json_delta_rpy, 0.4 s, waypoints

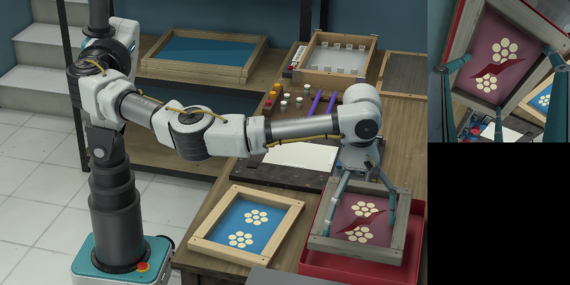R 745 -338 89, 4 0 -100, -99 10 -4, 175, tips 0 -79 202, 97 55 193, -97 55 193. Camera 726 -1680 1096, -20 83 -52, 98 21 -3

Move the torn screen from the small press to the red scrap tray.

{"arm": {"position": {"x": -0.6, "y": 0.7, "z": -28.9}, "rotation": {"roll": 0.1, "pitch": 0.6, "yaw": 0.0}, "thumb": {"thumb_x": 0.0, "thumb_y": -27.8, "thumb_z": -8.9}, "index": {"index_x": 18.0, "index_y": 18.1, "index_z": -15.5}, "middle": {"middle_x": -17.9, "middle_y": 18.3, "middle_z": -15.2}}}
